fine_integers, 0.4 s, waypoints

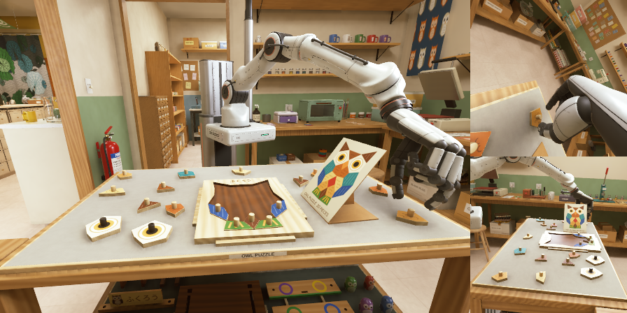R 903 7 891, 3 -31 -95, 100 9 0, 21, tips 21 37 177, 22 97 178, 9 61 105, -14 57 94, -30 55 85. Base. Camera 1107 -564 1119, -85 45 -27, 48 88 -1
90267,701,89110,19461,21370,-3058,2109,2127,3682,17698,2168,9697,17843,887,6145,10509,-1432,5673,9400,-3001,5531,8466,0,0,0

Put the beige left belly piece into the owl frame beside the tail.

90611,569,86789,19453,21360,-3051,904,2138,4515,17698,2181,8765,17850,880,6164,10513,-1442,5677,9401,-3018,5609,8390,-11,-2,1
